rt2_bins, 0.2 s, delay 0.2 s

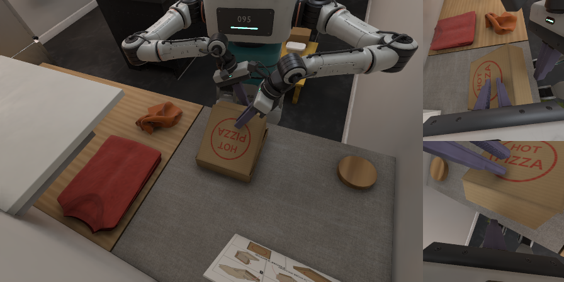R 321 47 112, 5 38 -92, 9 -92 -37, 0. L 457 53 158, 11 -52 -85, -99 3 -14, 16. Base. Camera 954 175 770, -53 -26 -81, -29 95 -11

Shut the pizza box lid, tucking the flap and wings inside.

0 137 127 126 128 126 127 255 126 128 124 128 128 128 223 128 128 128
